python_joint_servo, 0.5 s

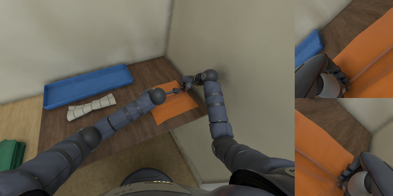R joints 24 15 1 86 30 -77 -24, 604 -274 18, 0 1 -100, 92 39 1, 0, tips 14 39 124, 19 52 126, 3 49 125, -13 47 122, -28 49 109. L joints 40 -1 -63 85 -1 -96 75, 525 -60 17, 0 0 -100, -97 -26 0, 0, tips 13 -37 125, 17 -51 125, 5 -50 125, -13 -47 121, -27 -49 109. Torso joints 762. Base. Head -5 53. Camera 122 -6 604, 60 -5 -80, -8 -100 0
right.servo_j([0.420, 0.270, 0.020, 1.504, 0.527, -1.339, -0.421])
right.gripper.move(0.000)
right.move_thumb(0.014, 0.039, 0.124)
right.move_index(0.019, 0.052, 0.126)
right.move_middle(0.003, 0.049, 0.125)
right.move_ring(-0.013, 0.047, 0.122)
right.move_little(-0.028, 0.049, 0.109)
left.servo_j([0.690, -0.016, -1.097, 1.490, -0.026, -1.668, 1.303])
left.gripper.move(0.000)
left.move_thumb(0.013, -0.037, 0.125)
left.move_index(0.017, -0.051, 0.125)
left.move_middle(0.005, -0.050, 0.125)
left.move_ring(-0.013, -0.047, 0.121)
left.move_little(-0.027, -0.049, 0.109)
torso.move(0.762)
base.move(0.000, 0.000, 0.000)
head.move(-0.081, 0.931)

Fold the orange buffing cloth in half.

right.servo_j([0.409, 0.265, 0.015, 1.771, 0.514, -1.521, -0.284])
right.move_thumb(0.019, 0.064, 0.113)
right.move_index(0.020, 0.035, 0.119)
right.move_middle(0.005, 0.043, 0.122)
right.move_little(-0.027, 0.049, 0.109)
left.servo_j([0.728, 0.038, -0.987, 1.730, 0.098, -1.911, 1.212])
left.move_thumb(0.018, -0.066, 0.112)
left.move_index(0.020, -0.035, 0.119)
left.move_middle(0.005, -0.044, 0.122)
left.move_ring(-0.012, -0.047, 0.122)
left.move_little(-0.027, -0.050, 0.109)
